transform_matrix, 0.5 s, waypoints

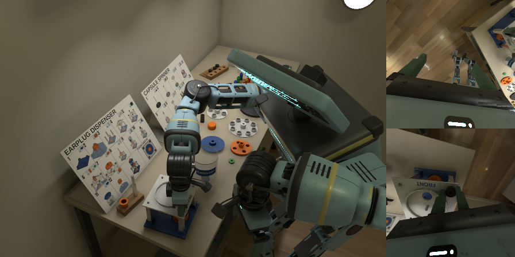R 509 39 153, -1 0 -100, 24 97 0, 24. L 398 291 356, 0 -1 -100, 0 -100 1, 110. Base. Camera 633 701 1048, -18 -75 -63, -97 23 1
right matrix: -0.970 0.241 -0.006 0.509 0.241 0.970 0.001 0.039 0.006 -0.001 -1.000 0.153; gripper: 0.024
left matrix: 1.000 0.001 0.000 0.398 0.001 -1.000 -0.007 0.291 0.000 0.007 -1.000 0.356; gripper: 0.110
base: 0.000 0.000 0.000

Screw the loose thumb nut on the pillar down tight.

right matrix: -0.293 0.956 -0.006 0.509 0.956 0.293 -0.001 0.039 0.001 -0.006 -1.000 0.153; gripper: 0.014
left matrix: 1.000 0.001 0.001 0.398 0.001 -1.000 -0.007 0.291 0.001 0.007 -1.000 0.356
